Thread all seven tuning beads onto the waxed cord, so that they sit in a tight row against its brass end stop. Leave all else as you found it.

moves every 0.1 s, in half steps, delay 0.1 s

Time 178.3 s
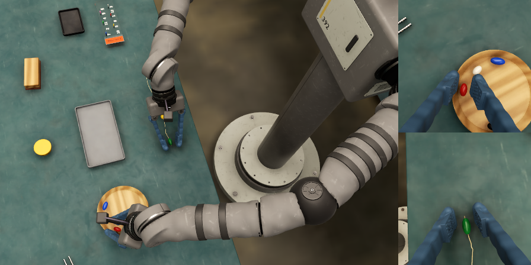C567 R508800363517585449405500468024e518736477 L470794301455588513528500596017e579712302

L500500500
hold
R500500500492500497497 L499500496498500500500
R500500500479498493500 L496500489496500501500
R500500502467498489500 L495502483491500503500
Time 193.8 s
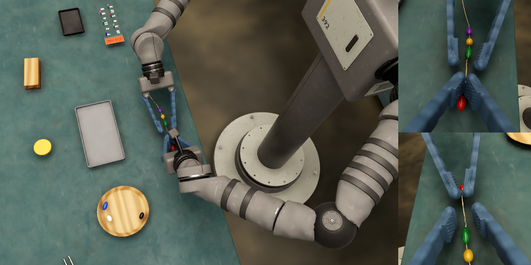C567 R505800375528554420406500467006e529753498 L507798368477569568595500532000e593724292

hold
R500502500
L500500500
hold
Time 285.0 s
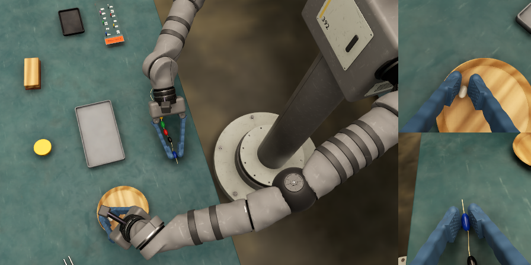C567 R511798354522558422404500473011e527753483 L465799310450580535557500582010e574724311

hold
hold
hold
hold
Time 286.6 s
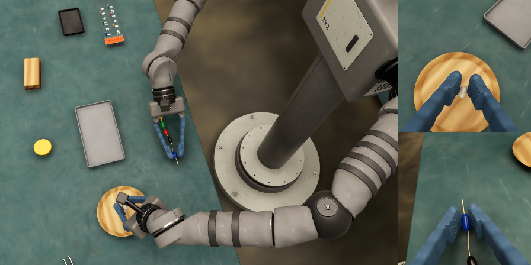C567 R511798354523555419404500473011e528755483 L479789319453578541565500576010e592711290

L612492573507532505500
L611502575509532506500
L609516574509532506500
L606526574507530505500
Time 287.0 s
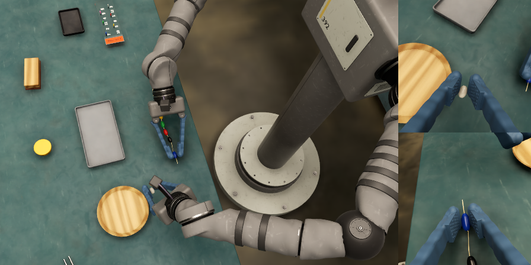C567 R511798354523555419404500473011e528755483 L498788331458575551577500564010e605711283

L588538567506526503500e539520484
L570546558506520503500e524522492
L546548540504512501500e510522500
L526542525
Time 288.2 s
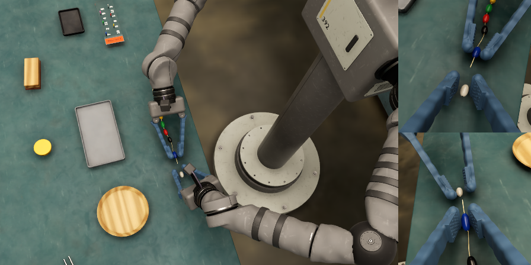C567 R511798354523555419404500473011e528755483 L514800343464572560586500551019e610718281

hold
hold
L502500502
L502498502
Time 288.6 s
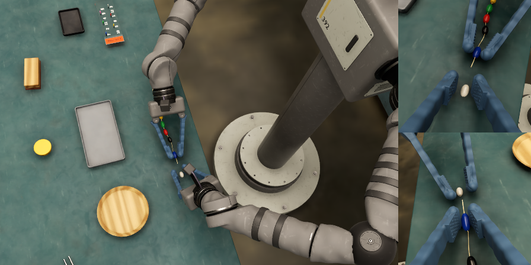C567 R511798354523555419404500473011e528755483 L514800343464572560586500551019e610718281

hold
hold
hold
L497494506500508500497
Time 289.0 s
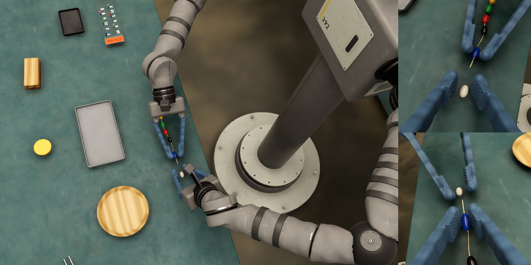C567 R511798354523555419404500473011e528755483 L514800344464572560586500551020e610717281

L496492512500518500500
L493494519500530500500
L492502525500538500500
L490506525500536500500
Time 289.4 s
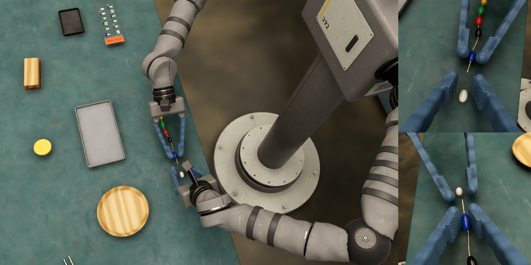C567 R511798354522555419404500473011e528755483 L514799346473572564592500539017e605719283

L493506521500528500500
L496504513500516500500
L499502508500508500500
hold
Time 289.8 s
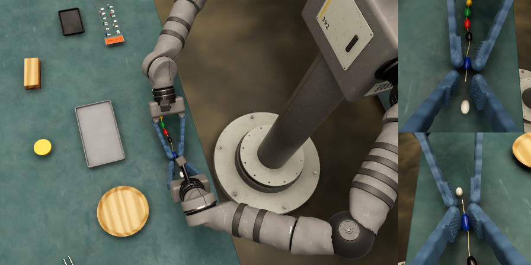C567 R511798354523555419404500473011e528755483 L513800349481572567596500527017e600720287

L500500500500500500483
L500500500500500500500
hold
hold
hold
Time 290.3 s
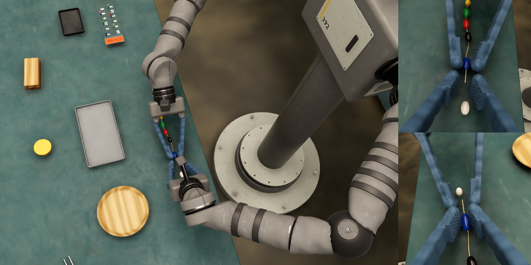C567 R511798354523555419404500473011e528755483 L513800349481572567596500527016e599720287

hold
hold
hold
hold
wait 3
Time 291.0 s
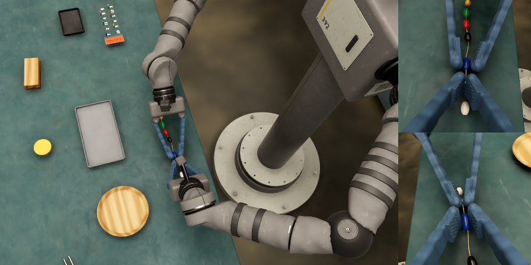C567 R511798354523555419404500473011e528755483 L513800349481572567596500526000e599720287

hold
R497500504500498500500 L500498498500498500500
R497500508 L503496496500496500500
R496500512500496500500 L503496494
R498500512 L505496495500494500500
R496500512500496500500 L503496494
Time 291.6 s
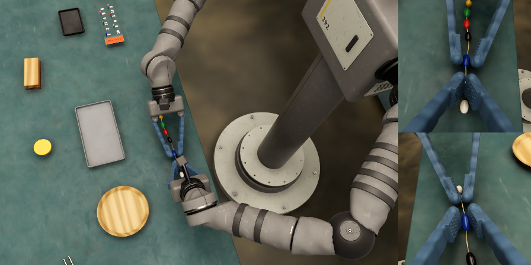C567 R511798355524555420404500472011e528755484 L513800349480572567596500528000e600720286

R496500512500496500500 L503496494500494500500
R496500512500496500500 L503496494500494500500
R498500512500496500500 L505496497500494500500
R498500512500496500500 L505496497500494500500
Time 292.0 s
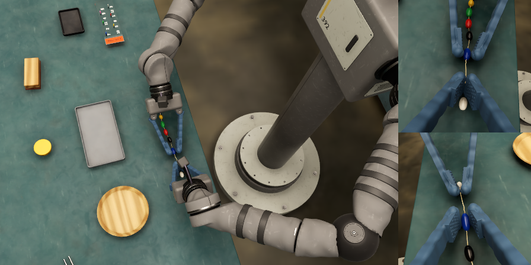C567 R510798357525555420405500470011e528755485 L513799348478572566595500531000e602719285

R496500512500496500500 L503496494500496500512
hold
L500498498500498500500
hold
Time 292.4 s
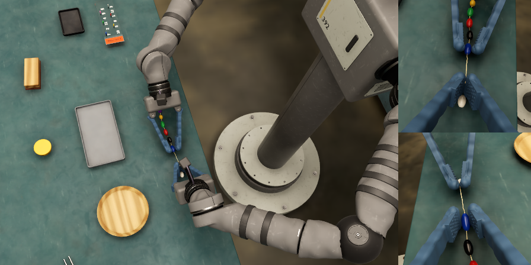C567 R510798359527555421405500468011e528754485 L514798347476572565594500534009e604719284

hold
hold
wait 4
L500498498
L503494492
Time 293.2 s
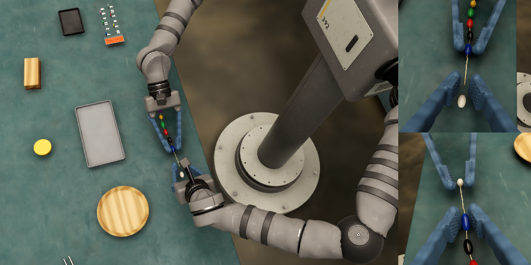C567 R509798359527555421405500468011e528754485 L514798347476572565594500534012e604719284

L504486487500500500508
R500502500 L501474484
R500506500 L493466483
R500508500 L471464469497502495500
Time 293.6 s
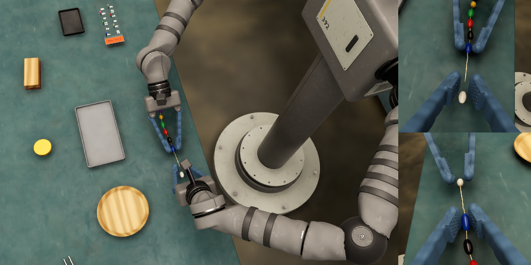C567 R509799359527555421405500468011e528754485 L514795345476572565594500534012e605717283

R500508500500500500515 L451468450493502491500
L433480437490502484500
L428494430485502479500
L425506427483502477500
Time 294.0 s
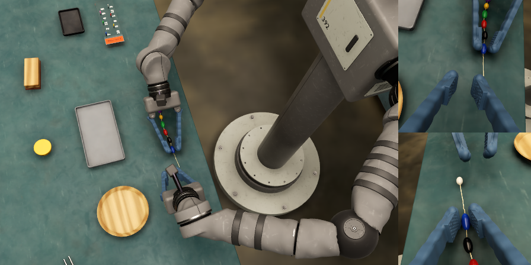C567 R509799359527555421405500468025e528754485 L505791335482576562594495533020e595714288

L428512430481504479500
L441512442485502481500
L456508456488502486500
R504500499508500503500 L474506475
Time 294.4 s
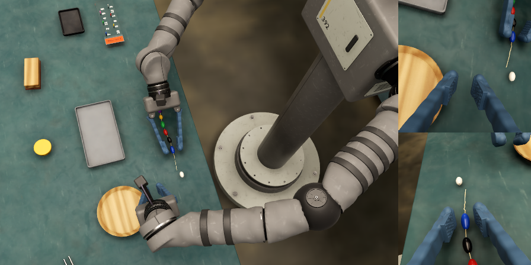C567 R509799359527555421405500468025e528754485 L494792325492583556594487532020e578715303

R505496495515498505500 L488504488
R508496489527498508500
R507496483537498512500
R507498481542498515500
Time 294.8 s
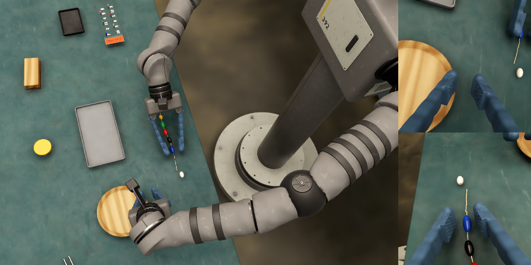C567 R510799357525565428406500467026e524749481 L493793324494584555594486532020e575715307

R505500483542500515500
R504500487536500514500
R502502490527500510500
hold
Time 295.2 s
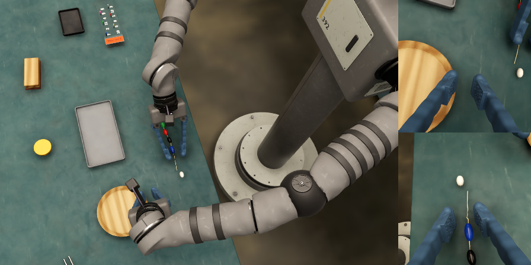C567 R511799355520579443406500467026e520740474 L493793324494584554594486532020e575715307

R501502496508500503500
hold
hold
hold
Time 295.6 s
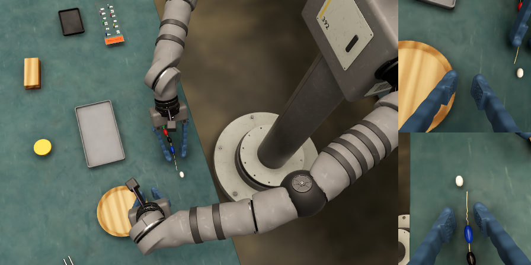C567 R511799354519582447406500467026e519737470 L493793324494584554594486532020e575715307

R497508491508512501500
R497514483513522504474
R499516482513520504500
R500510490
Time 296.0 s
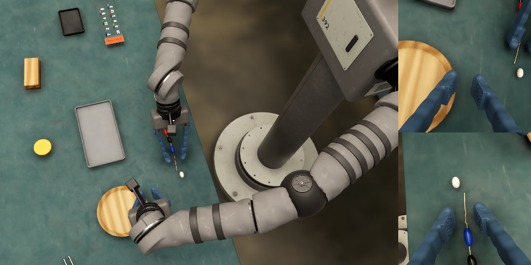C567 R511801353513586450403500475025e519736467 L493793324494584554594486532020e575715307

hold
hold
R500506498
hold
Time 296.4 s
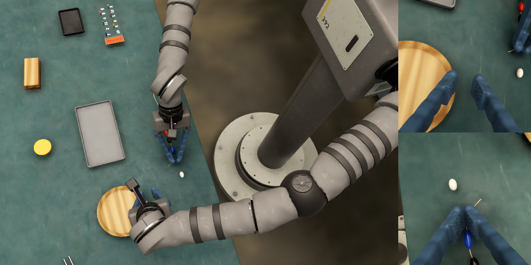C567 R511801352512586451403500476000e519735466 L493793324494584554594486532020e575715307

hold
R500504498
R505500497496494499500
R507496495492486499500
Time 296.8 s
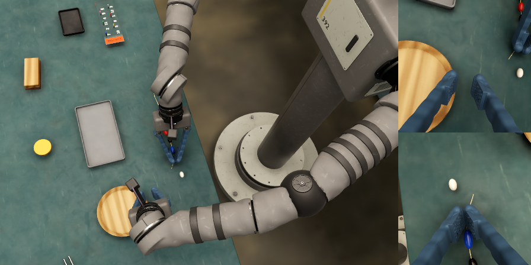C567 R511801352512586451403500476000e519735466 L493793324494584554594486532020e575715307

R511496496490482496500
R513496496492484497500
R509498497494488497500
R504498499
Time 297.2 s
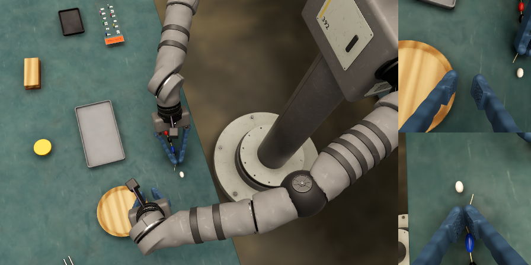C567 R513801351518584448406500467000e519737466 L493793324494584554594486532020e575715307

R502498500498498500500
hold
hold
hold
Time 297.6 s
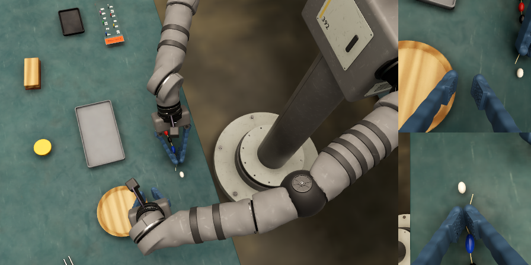C567 R513800351519583448406500466000e519737466 L493793324494584554594486532020e575715307

R500500500502496500500
R500500500504492503500
R502500500506486503500
R502500500508482503500
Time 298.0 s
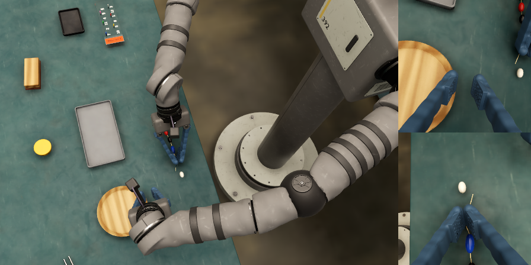C567 R513800351520584450407499463000e519736465 L493793324494584554594486532020e575715307

R502500500510478504500
R502500502509478506500
R502500500509476506500
R502502502509478506500
